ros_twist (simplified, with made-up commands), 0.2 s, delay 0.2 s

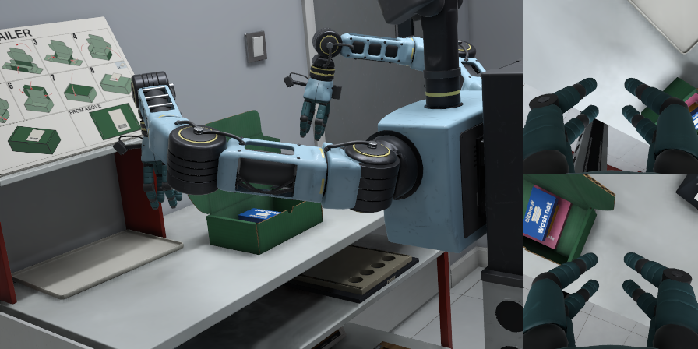R 525 -220 1053, 23 11 -97, 44 -90 0, 28, tips 19 -22 131, 19 22 131, -19 22 131, -19 -23 131. L 531 271 1023, 0 0 -100, 56 -83 0, 30, tips 19 23 132, 19 -23 131, -19 -23 131, -19 22 131. Base. Camera -554 1180 1412, 65 -72 -25, -76 -65 -11

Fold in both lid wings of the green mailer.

right_twist: {linear: {x: 0.032, y: 0.035, z: 0.060}, angular: {x: -0.23, y: 0.36, z: 0.63}}
right_gripper: {position: 0.029}
right_thumb: {thumb_x: 0.000, thumb_y: 0.000, thumb_z: 0.000}
right_index: {index_x: 0.000, index_y: 0.000, index_z: 0.000}
right_middle: {middle_x: 0.000, middle_y: 0.000, middle_z: 0.000}
right_ring: {ring_x: 0.000, ring_y: 0.000, ring_z: 0.000}
left_twist: {linear: {x: 0.041, y: -0.107, z: 0.057}, angular: {x: -0.06, y: -0.08, z: -1.32}}
left_gripper: {position: 0.029}
left_thumb: {thumb_x: 0.000, thumb_y: 0.000, thumb_z: 0.000}
left_index: {index_x: 0.000, index_y: 0.000, index_z: 0.000}
left_middle: {middle_x: 0.000, middle_y: 0.000, middle_z: 0.000}
left_ring: {ring_x: 0.000, ring_y: 0.000, ring_z: 0.000}
cmd_vel: {linear: {x: 0.000, y: 0.000}, angular: {z: 0.00}}
